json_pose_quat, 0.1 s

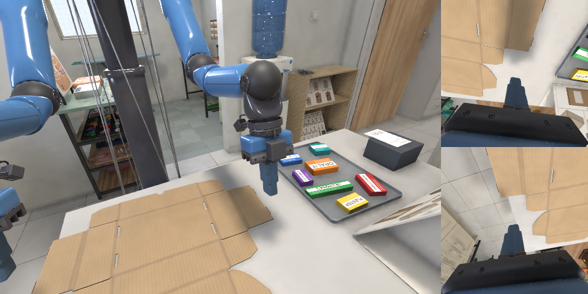R 675 -250 920, 26 -2 -97, 7 100 0, 0. L 707 229 921, 26 -2 -97, 7 100 0, 0. Base. Camera 990 6 1234, -80 32 -51, 40 91 -5
{"right": {"position": [0.675, -0.250, 0.920], "rotation": [0.131, 0.032, 0.991, -0.004], "gripper": 0.000}, "left": {"position": [0.707, 0.229, 0.921], "rotation": [0.131, 0.033, 0.991, -0.004], "gripper": 0.000}, "base": [0.000, 0.000, 0.000]}

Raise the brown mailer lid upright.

{"right": {"position": [0.675, -0.250, 0.907]}, "left": {"position": [0.707, 0.230, 0.908]}}
